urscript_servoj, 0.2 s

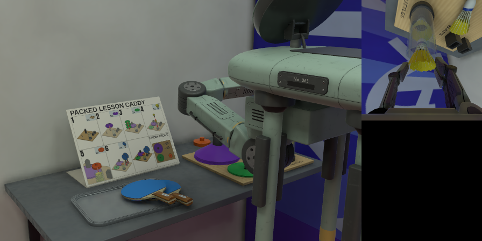R joints -5 105 79 113 108 66 124, 564 -505 205, 34 -62 -71, 88 48 0, 61. Torso joints 605. Base. Camera -532 885 643, 77 -59 -26, -61 -80 0
servoj([-0.0848, 1.8279, 1.3770, 1.9724, 1.8817, 1.1436, 2.1669])
rq_move(125)
set_torso([0.605])
set_base([0.000, 0.000, 0.0000])

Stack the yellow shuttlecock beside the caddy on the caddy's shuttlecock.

servoj([-0.0845, 1.8257, 1.3809, 1.9749, 1.8869, 1.1412, 2.1627])
rq_move(87)
set_base([0.000, 0.000, 0.0002])
